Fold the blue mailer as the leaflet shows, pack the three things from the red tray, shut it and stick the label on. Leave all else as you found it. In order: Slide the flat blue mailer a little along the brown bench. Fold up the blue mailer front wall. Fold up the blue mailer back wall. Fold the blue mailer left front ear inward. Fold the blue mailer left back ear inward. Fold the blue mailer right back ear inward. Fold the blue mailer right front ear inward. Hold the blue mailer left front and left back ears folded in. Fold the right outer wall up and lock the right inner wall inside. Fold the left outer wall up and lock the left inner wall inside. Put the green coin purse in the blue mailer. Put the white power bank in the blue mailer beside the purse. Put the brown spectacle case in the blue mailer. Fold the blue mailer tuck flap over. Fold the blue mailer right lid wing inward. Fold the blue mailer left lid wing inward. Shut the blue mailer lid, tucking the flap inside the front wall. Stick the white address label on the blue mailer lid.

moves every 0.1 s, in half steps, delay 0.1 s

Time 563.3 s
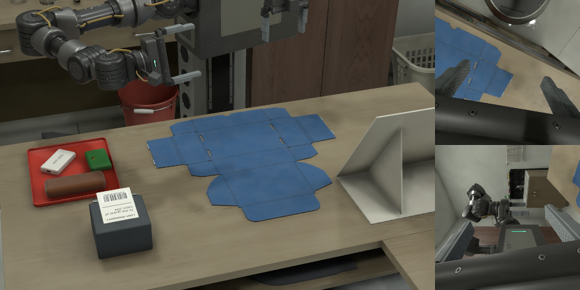C534 R488692640590494543516597480110e381694671 L545710701500600500587500550110e603629725

R589538472470508485500e549556445
R597542479470506493500e558544441
R600542487470502499500e566530438
R604538497466500503500e572512434
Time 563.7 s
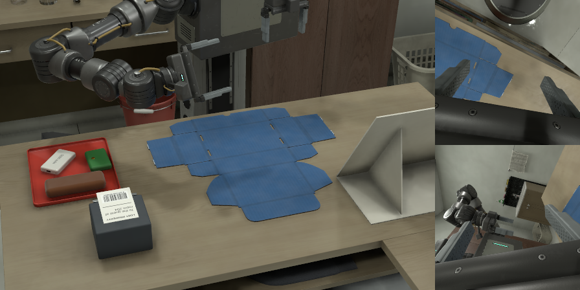C534 R505700634591493541525588460110e391707659 L545711701500600500587500550110e603629725

R606540507462496507500e576500436
R602540513456494511500e578490440
R594538516454490513500e580480444
R585536520450488515500e577464450
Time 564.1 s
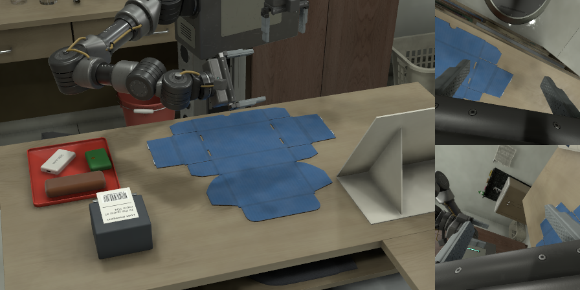C534 R526707636589509545524575438110e407708647 L545711701500600500587500550110e603629725

R575536522450486515500e575454454
R567534520448484517500e577446458
R556534515445482519500e577444466
R544530511445482519500e569438472
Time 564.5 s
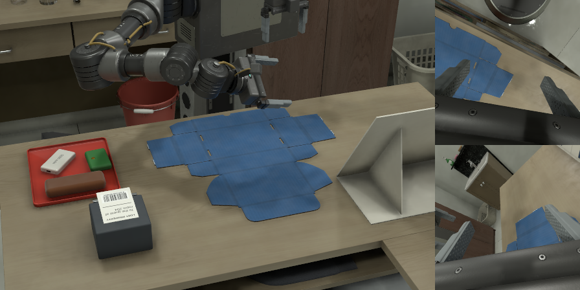C534 R541715640582534546525551418110e423700637 L545711701500600500587500550110e603629725

R532528505447482519500e561432480
R524526499449482519500e556430485
R516520494451482519500
R510516490453484519500
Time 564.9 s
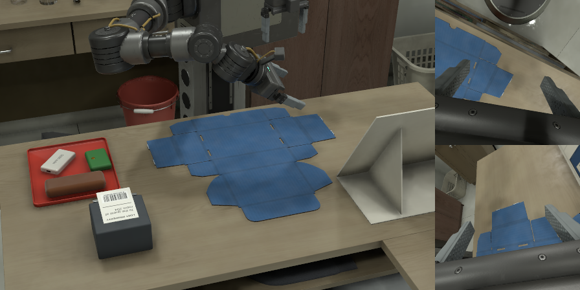C534 R548720641570559539532523408110e436687632 L545711701500600500587500550110e603629725

R502514486458484517500
R498508484462486517500
R496506484466486515500e532448505
R496502484470488513500e528446509
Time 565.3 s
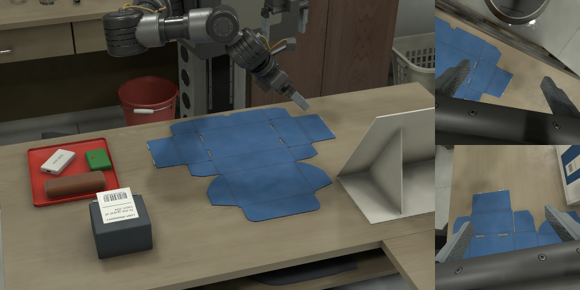C534 R548723638559576527541500409110e445676632 L545711701500600500587500550110e603629725

R494500484474490511500e522458509
R494498486478492511500
R494498488484494508500
R496500494490496506500
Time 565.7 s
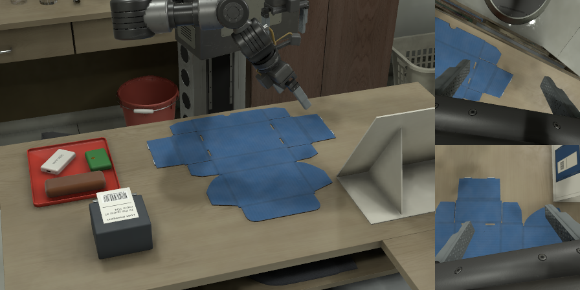C534 R547723635551584516548488413110e449667634 L545711701500600500587500550110e603629725

R498498496
hold
hold
hold
L532518483496476508484
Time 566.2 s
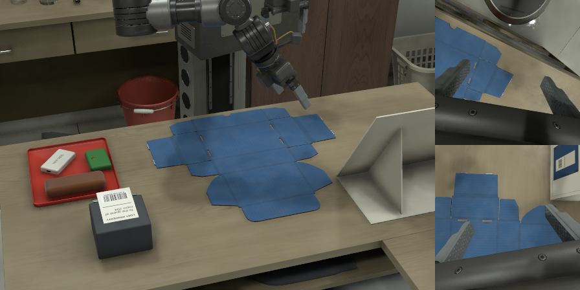C534 R547722634550586514549486414110e451665634 L545711701500600500587500550110e603629725

L567536464494452516469
R502502500 L589548452493438522500
L591548450491438522460
L587546452491436522468
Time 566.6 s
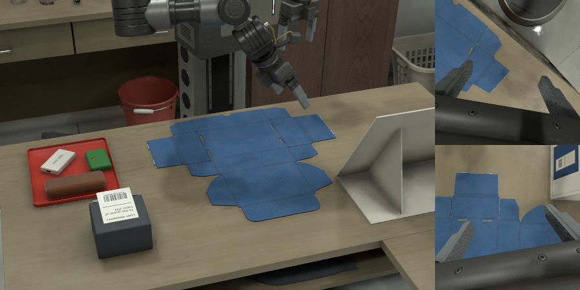C534 R547723634550586514549486414110e451665634 L555716696492600496571509570094e617637726

L583542452491438522467
L583544450493438524500
L587546450497440524480
L587546452499442526500e573568544
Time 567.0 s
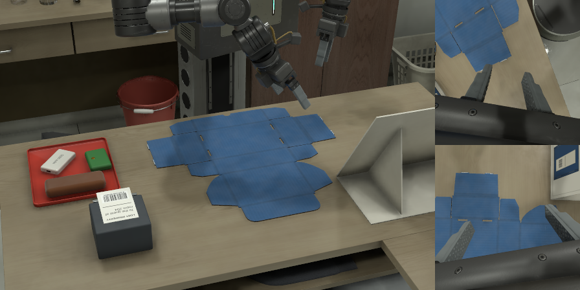C534 R546723634550586514549486414110e450666634 L573726686480597485532521592047e637652732

L585544452501442530483
L583542452501442532500
L585544452503442532483
L585542450503444530500
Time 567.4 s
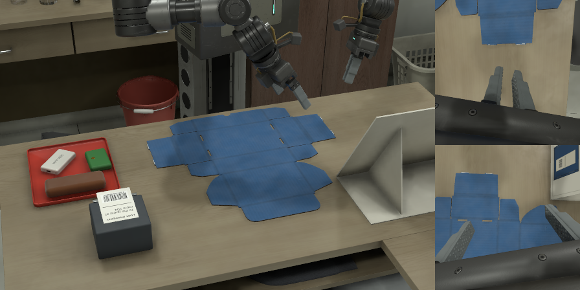C534 R547723634550586514549486414110e450665634 L590735676469592475488522597016e651667741

L581540452503446530500
L553526469501464520500
L522510489
hold
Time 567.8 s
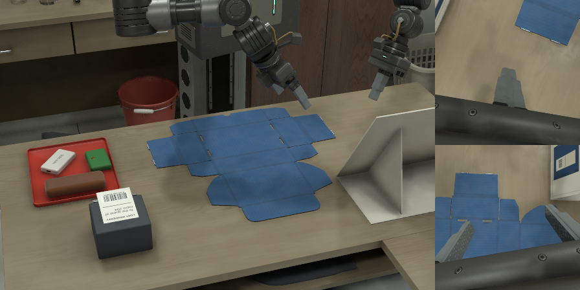C534 R547723634550586514549486414110e450666634 L605743668462586466452513587000e657679748

hold
hold
hold
hold
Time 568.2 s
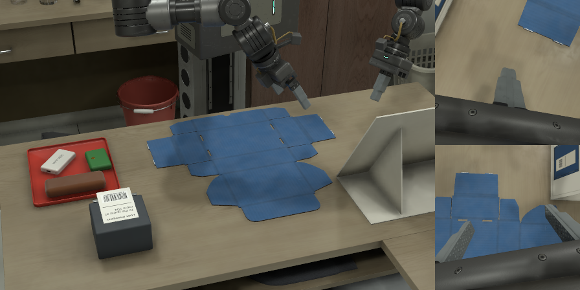C534 R547723634550586514549486414110e451665634 L606743667462586465451514586000e658679748

B500500506
B500500517
B500500530
R504498502 L504500502500498500500 B500500543
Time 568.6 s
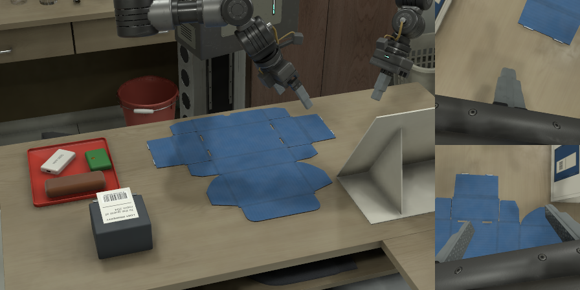C534 R549723635549586515550486415110e453665633 L607743669463586464450514585000e658679751

R506498502 L504500504 B500500553
B500500562
R502500502 B500500570
B500500576
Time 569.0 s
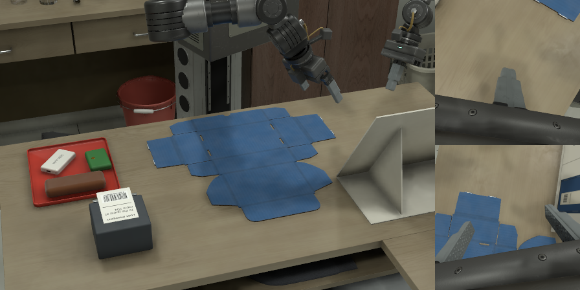C534 R569723642547586522562486423110e474665627 L621743685469586459438514577000e659679773

L501500502 B500500579
B500500581
B500500581
B500500579
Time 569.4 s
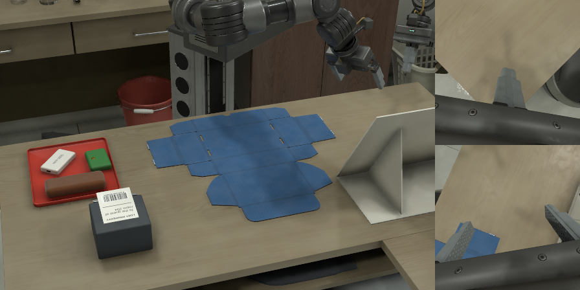C534 R596723659540586532578486439110e507665623 L638743713479586453422514561000e655679807

B500500575
B500500568
B500500561
B500500551
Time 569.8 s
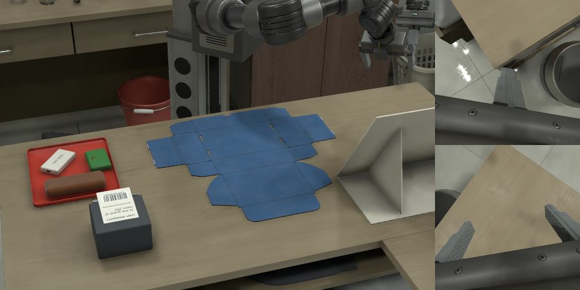C534 R618723681532586540589486457110e539665626 L648743742489586450411514543000e644679838

B500500542
L500500497 B500500529
R498500496 L498500496 B500500516
R497500494 L498500493 B497500505
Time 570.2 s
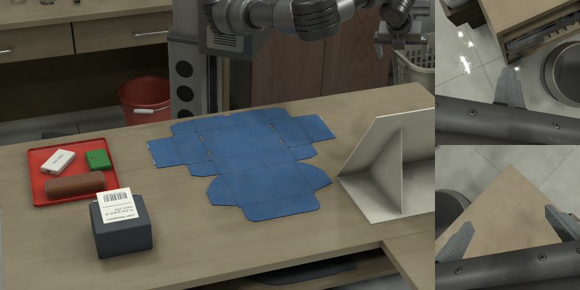C534 R629723696527586544594486469110e557665631 L650743760496586449406514531000e635679855

B486500500
L499498499 B471500499
B456500500
B447500500
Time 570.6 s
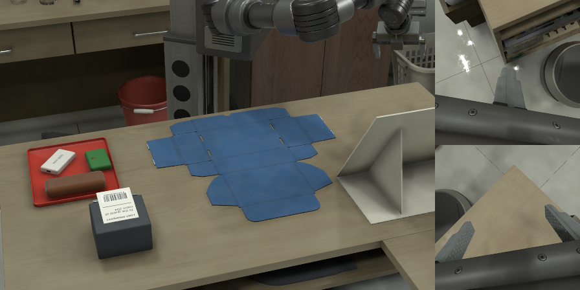C534 R625724697526586544594487469110e553665633 L646744762495586449406513530000e629679857

B442500500
B445500500
B453500500
B467500500
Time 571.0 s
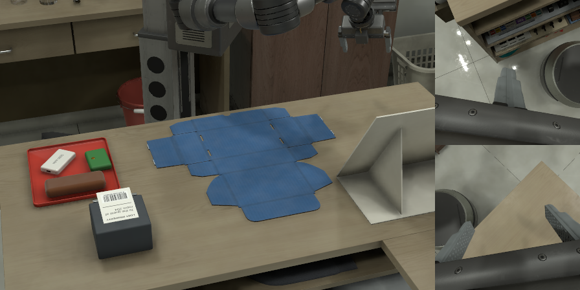C534 R602722705527586544594486469110e532665640 L623742769496586449406514530000e607679864

B483500500
B496500496
B501500487
B501500476
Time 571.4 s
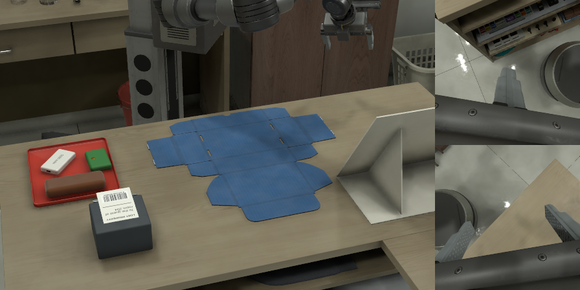C534 R593722708527586544594486469110e523665643 L614742772496586449406514530000e599679866

L497498497500502500500 B500500465
R493496499 L494496497 B499500455
R497498497 L497498497 B499500445
B500500437
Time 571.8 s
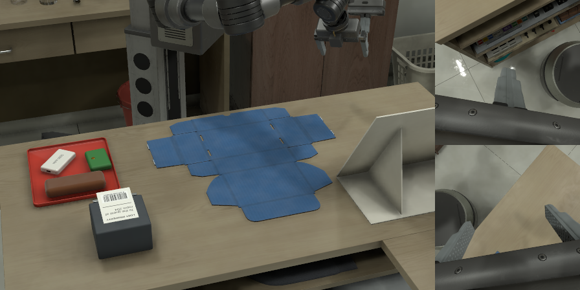C534 R586722697531586541591486461110e510665639 L613742759491586449409514540000e606679854

R500500497 L500500497 B500500430
R497500498 B499500426
B499500421
B499500417
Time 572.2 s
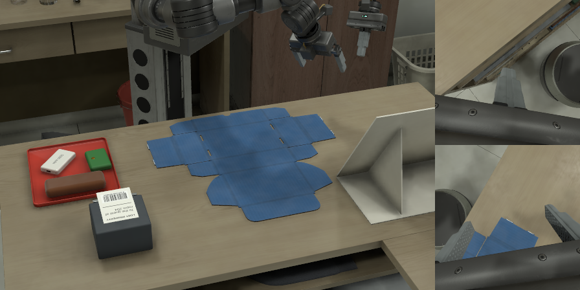C534 R568723676538586535582486444110e481665634 L606743732481586452419514556000e617679827

B499500415
B499500416
B499500418
B499500421
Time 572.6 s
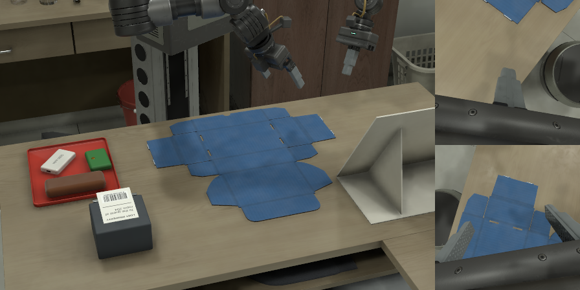C534 R539723657545586525566486426110e444666637 L589743701470586458435514574000e623679791

B499500425
B499500431
B500500438
B500500447
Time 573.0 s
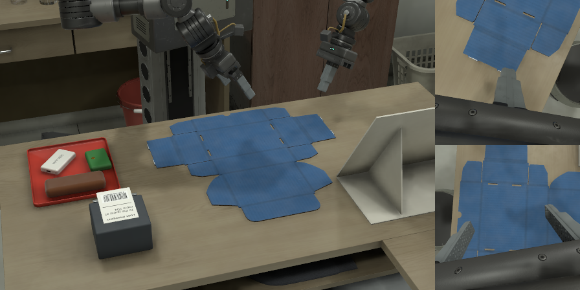C534 R509723646550586514548486414110e413666646 L569743678462586465452514587000e621679759

B500500456
R504500502 B499500466
L502500502 B499500477
B500500488
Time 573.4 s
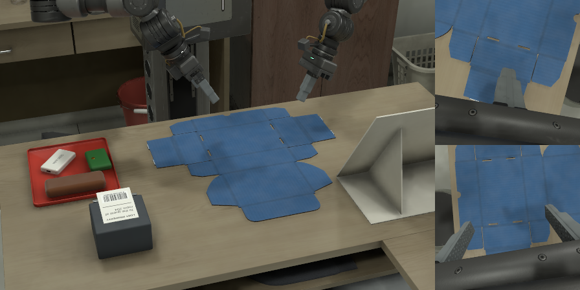C534 R491723642551586507536486408110e396666656 L554743666458586471464514592000e617679739

R504500501 L504500503
R504500499
hold
hold
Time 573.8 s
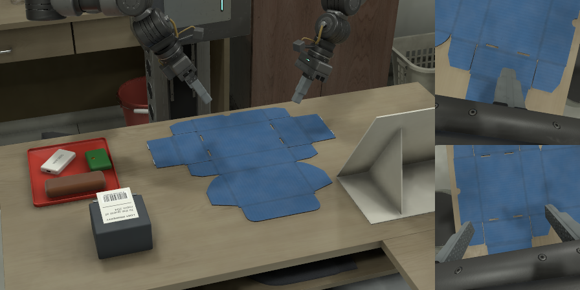C534 R488723642551586506534486407110e393666657 L552743665457586472466514593000e616679736

hold
hold
hold
R500498500 L500498500
R500490500e500490500 L500490500e500490500
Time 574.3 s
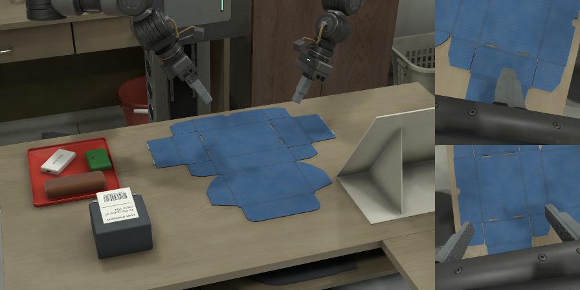C534 R488723642551586506534486407110e393665657 L552743665457586472466514593000e616679736

R500478500e500480500 L500478500e500480500
R500474502e500474500 L500474500e500474500
R500484502e500482500 L500484502
hold
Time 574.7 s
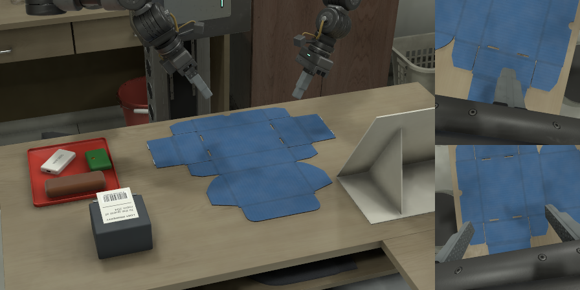C534 R489719642551586506534486407110e394662657 L552739665457586472466514593000e616676736

L500500500
hold
hold
hold
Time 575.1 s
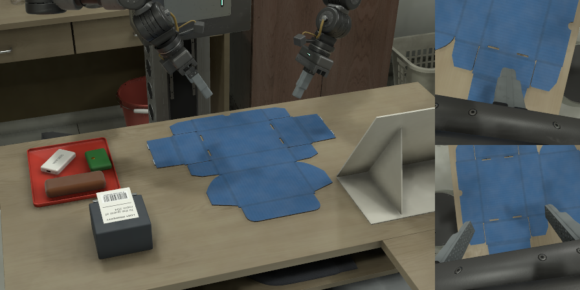C534 R489719642551586506534486407110e394661657 L552739665457586472466514593000e616675736

R485524480491504507460 L523516477496496482500
R472548459482508517460 L546534451491494463500
R464564446477512521460 L560542435489492451500
R466564444474512520460 L560542435489492451500
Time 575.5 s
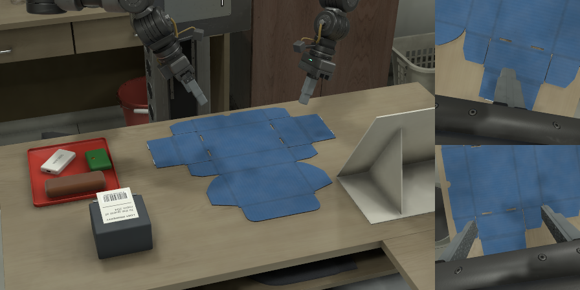C534 R485724637545589498532481407092e394662657 L558743659471590467466522591000e613674733

R465564448474512520460 L562540437487492451500
R465562450475512522460 L561542441488492453500
R465560448477512521460 L548552451491494461500
R464562446477512521460 L536562465494494471500
